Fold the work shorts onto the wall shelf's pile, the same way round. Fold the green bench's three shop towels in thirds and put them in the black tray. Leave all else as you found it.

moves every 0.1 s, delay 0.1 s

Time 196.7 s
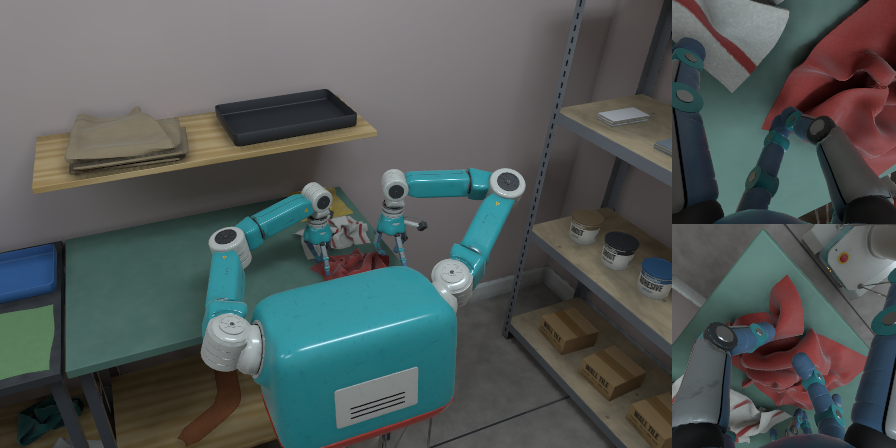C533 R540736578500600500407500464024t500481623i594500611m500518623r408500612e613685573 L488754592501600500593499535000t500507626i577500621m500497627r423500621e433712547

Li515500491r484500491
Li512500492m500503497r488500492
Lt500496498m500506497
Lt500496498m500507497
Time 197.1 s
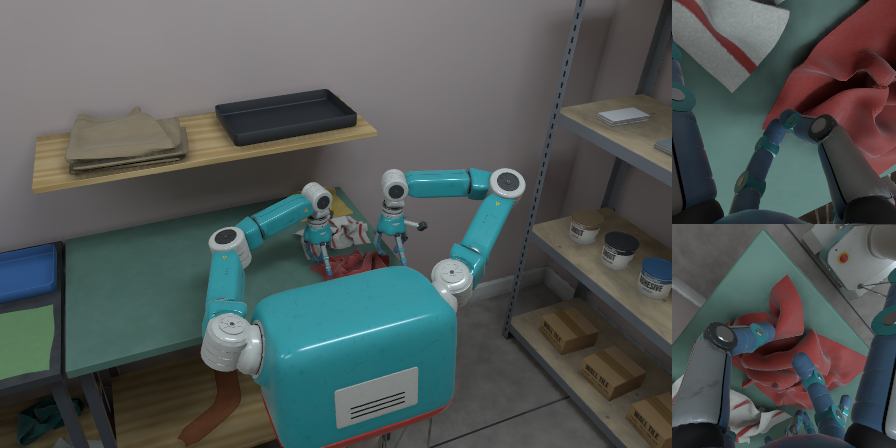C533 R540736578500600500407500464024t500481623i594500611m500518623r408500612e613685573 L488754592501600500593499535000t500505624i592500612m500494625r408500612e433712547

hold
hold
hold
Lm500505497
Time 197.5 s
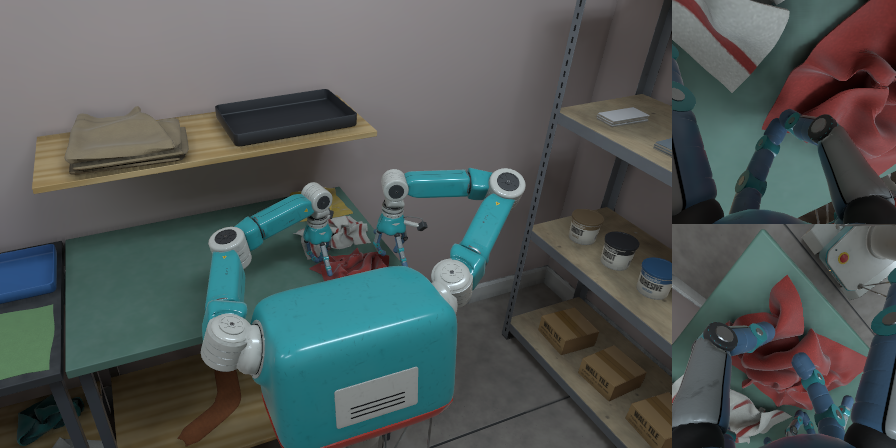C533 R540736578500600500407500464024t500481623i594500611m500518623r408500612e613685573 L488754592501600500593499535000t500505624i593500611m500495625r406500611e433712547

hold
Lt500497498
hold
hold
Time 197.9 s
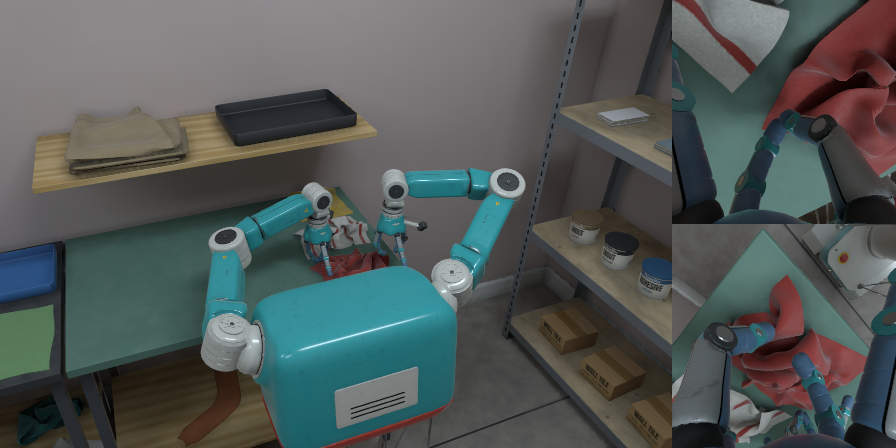C533 R540736578500600500407500464024t500481623i594500611m500518623r408500612e613685573 L488754592501600500593499535000t500505624i593500611m500495624r406500611e433712547

Lt500496498m500506497
Li499500500r501500501
hold
Lt500497498
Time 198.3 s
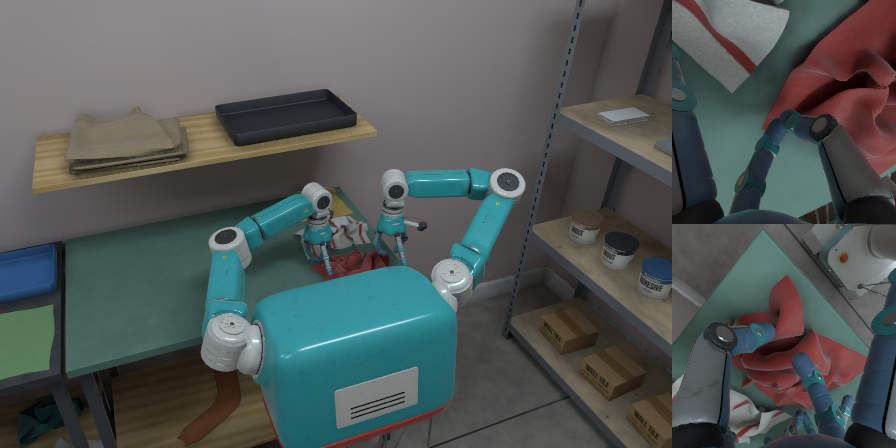C533 R540736578500600500407500464024t500481623i594500611m500518623r408500612e613685573 L488754592501600500593499535000t500505624i592500612m500495624r406500611e433712547

Lm500505497
hold
Lm500506496
Li503500498r501500501
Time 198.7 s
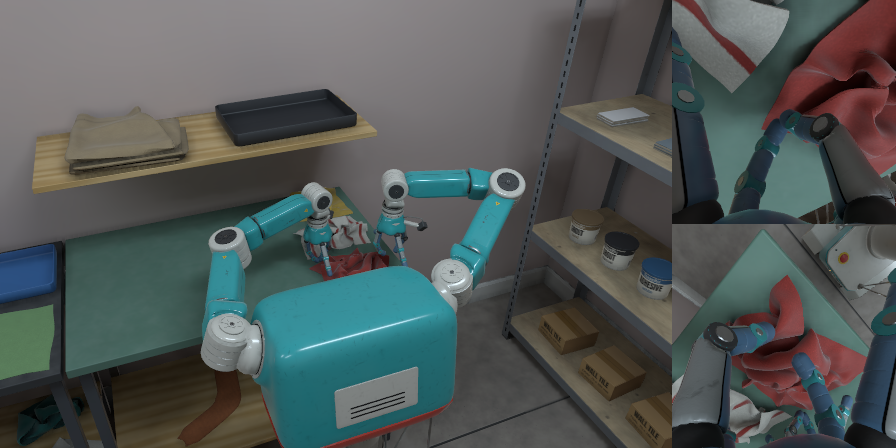C533 R540736578500600500407500464024t500481623i594500611m500518623r408500612e613685573 L488754592501600500593499535000t500505623i589500615m500495624r407500612e433712547

L501499499500498501500t500499498i502500498m500503497
L502499499500495501500t500509500i505500496m500492500r499500499
L504498500500493500500t500517500i506500495m500480500r497500497
L503498500500492500500t500519500i507500494m500477500
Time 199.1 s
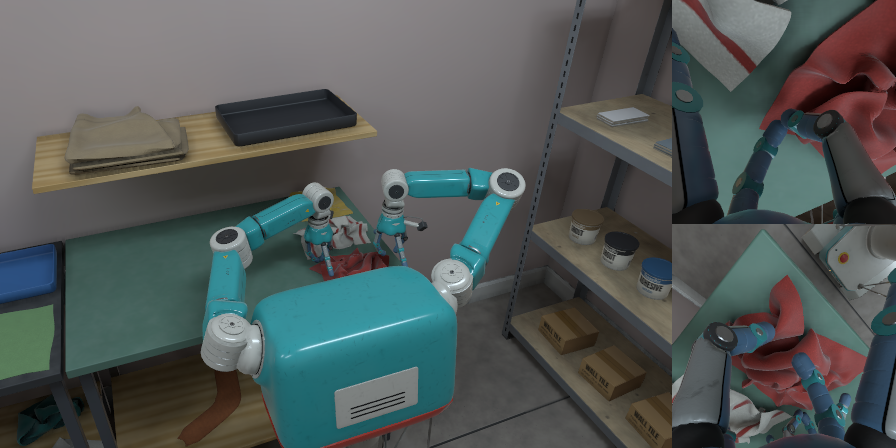C533 R540736578500600500407500464024t500481623i594500611m500518623r408500612e613685573 L488754592500600500592500540003t500509623i590500614m500493623r408500612e433712547

L503499499500492500500t500517500
L502500499500493500500
L502500499500495500500t500505500m500496500
Lt500501500
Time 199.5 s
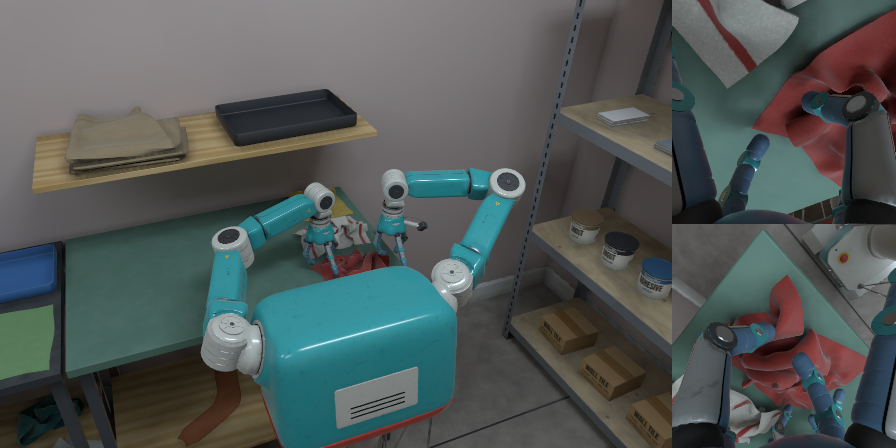C533 R540736578500600500407500464024t500481623i594500611m500518623r408500612e613685573 L489754592500600500587500550042t500528623i594500610m500472623r408500612e435712547

L500500499
L500500499
L500501499t500499500m500501500
L501502499
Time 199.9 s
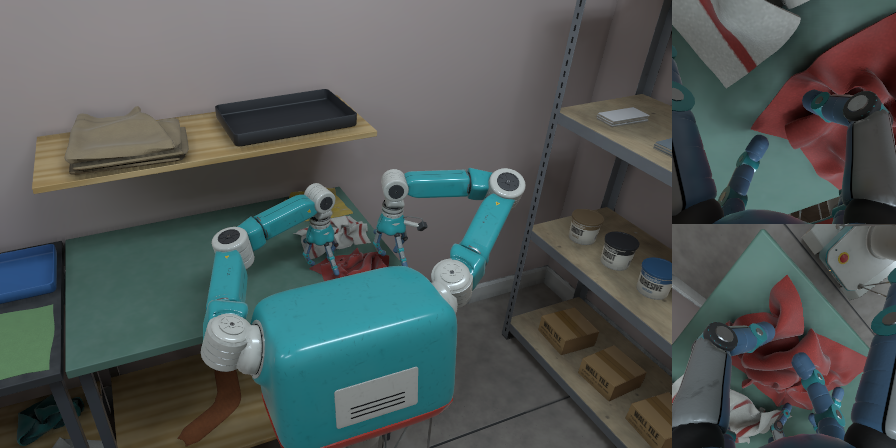C533 R540736578500600500407500464024t500481623i594500611m500518623r408500612e613685573 L489755592500600500586500551043t500528623i594500610m500472623r408500612e435712547

L500502499
L500503499
L500504499
L501504500
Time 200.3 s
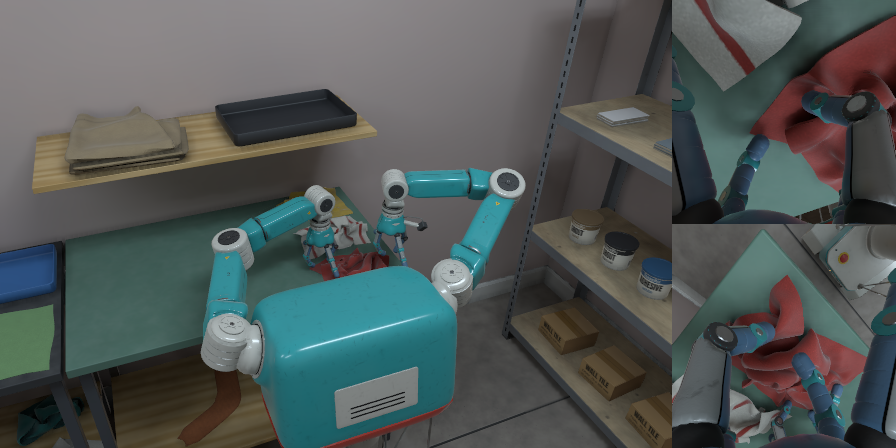C533 R540736578500600500407500464024t500481623i594500611m500518623r408500612e613685573 L489757592500600500586500551041t500527623i595500610m500473623r408500612e434713547

L501504500
L500504499
L500503499
hold
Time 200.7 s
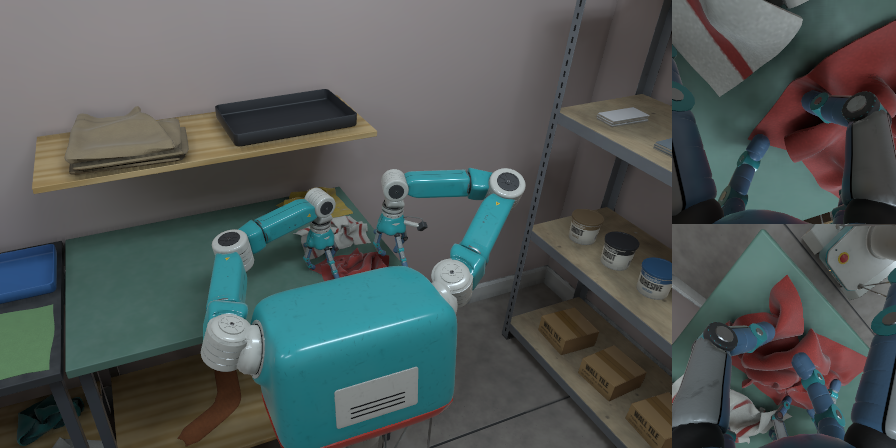C533 R540736578500600500407500464024t500481623i594500611m500518623r408500612e613685573 L489759592500600500586500551040t500527623i595500610m500474622r408500612e434714547

Lm500499501
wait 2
Lt500497499m500503499r496500496
Lt500491497i499500500m500513496r498500498
Lt500485494i497500502m500521491r501500500
Lt500485493i495500504m500521490r503500502
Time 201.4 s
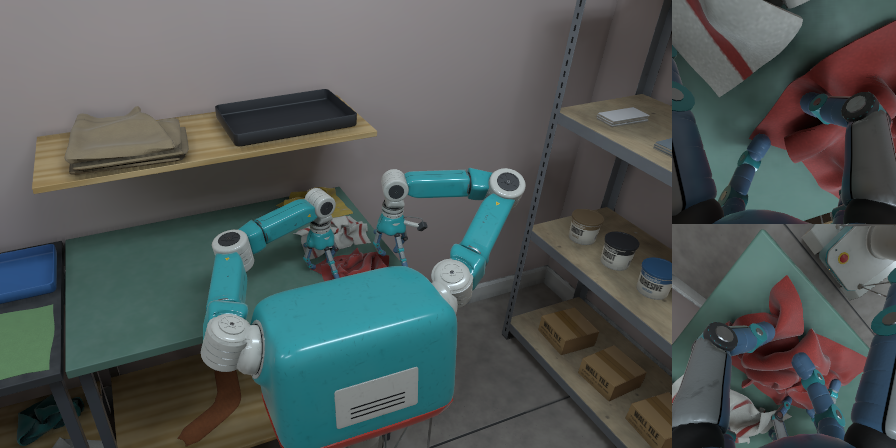C533 R540736578500600500407500464024t500481623i594500611m500518623r408500612e613685573 L490759592500600500586500551035t500524622i594500610m500477621r408500612e434714547

Lt500491497i495500504m500513495r504500503
Lt500499501i496500503m500501501r503500502
Lt500503503i499500500m500495504r499500500
Lt500506504i504500497m500490506
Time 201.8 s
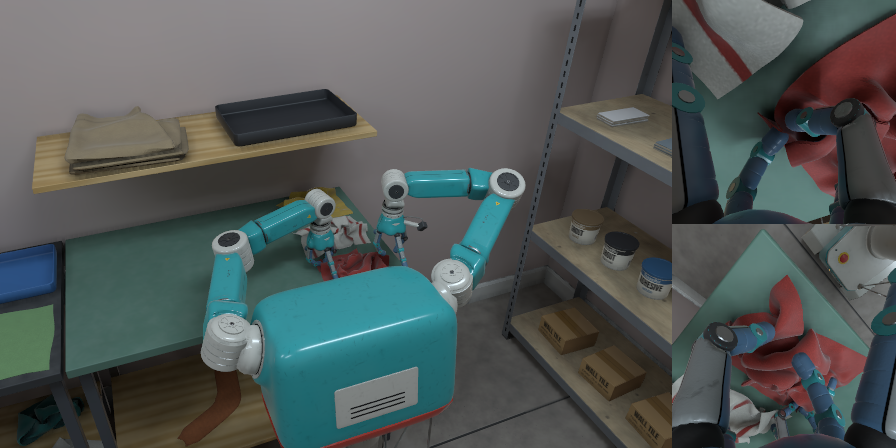C533 R540736578500600500407500464024t500481623i594500611m500518623r408500612e613685573 L490760592500600500586500551003t500511617i587500616m500495614r415500617e434714547

Lt500509504i508500494m500486507r490500492
Lt500508503i510500492m500487506r493500494
Lt500508503i505500495r493500494
Lt500506502i504500497m500491503r494500495
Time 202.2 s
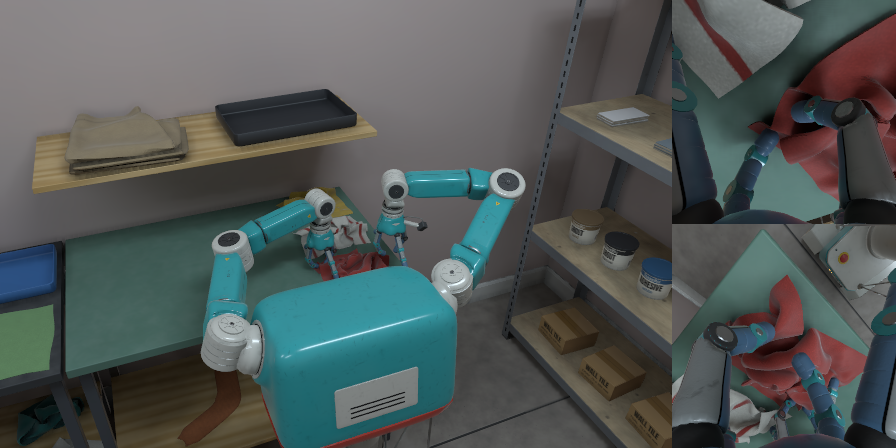C533 R540736578500600500407500464024t500481623i594500611m500518623r408500612e613685573 L490759592500600500586500551021t500518621i593500612m500484621r409500613e434714547

Lt500505501i503500497m500492502
Lt500506501i502500498m500492502
Lt500498500i502500498m500502500
Lt500491497i500500499m500511496r504500503
